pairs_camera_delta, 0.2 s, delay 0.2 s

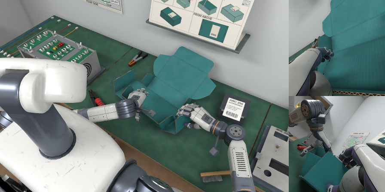R 168 101 962, -54 10 83, -56 -78 -28, 43, tips 15 17 125, 21 76 126, 4 73 125, -13 75 122, -27 79 109. L -10 55 1076, 11 47 88, -27 86 -43, 96, tips 15 24 116, 21 -118 117, 4 -119 117, -13 -119 115, -28 -115 94. Base. Camera 913, -5 -64 -77

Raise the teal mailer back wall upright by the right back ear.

R: position x=-2 y=+9 z=+15 rotation rx=-10.8 ry=+10.7 rz=-8.3 grip=-10 thumb thumb_x=+0 thumb_y=+9 thumb_z=-2 index index_x=+0 index_y=-7 index_z=-1 middle middle_x=+0 middle_y=-4 middle_z=-1 ring ring_x=+0 ring_y=-8 ring_z=-1 little little_x=+0 little_y=-11 little_z=+0 | L: position x=+0 y=+0 z=+0 rotation rx=+0.0 ry=-0.1 rz=+0.0 thumb thumb_x=+1 thumb_y=+0 thumb_z=+0 index index_x=+0 index_y=+0 index_z=+0 middle middle_x=+0 middle_y=+0 middle_z=+0 ring ring_x=+0 ring_y=+0 ring_z=+0 little little_x=+0 little_y=+0 little_z=+0 | base forward=+0 left=+0 turn_left=+0.0
